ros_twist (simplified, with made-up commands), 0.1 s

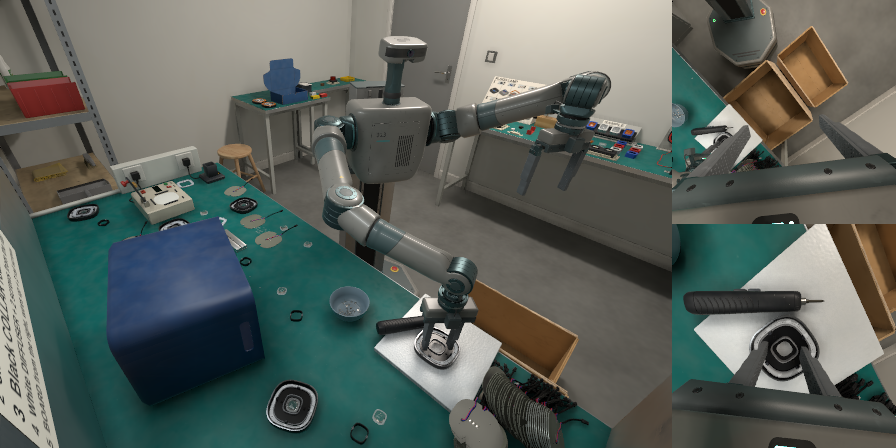R 751 -76 38, 0 0 -100, 20 98 0, 59. L 563 276 392, 0 0 -100, 0 100 0, 128. Base. Camera 1222 -497 825, -80 20 -57, 23 97 2

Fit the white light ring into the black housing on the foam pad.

right_twist: {linear: {x: 0.000, y: -0.001, z: 0.098}, angular: {x: 0.00, y: 0.00, z: 0.00}}
right_gripper: {position: 0.059}
left_twist: {linear: {x: 0.000, y: 0.000, z: 0.000}, angular: {x: 0.00, y: 0.00, z: 0.00}}
left_gripper: {position: 0.128}
cmd_vel: {linear: {x: 0.000, y: 0.000}, angular: {z: 0.00}}
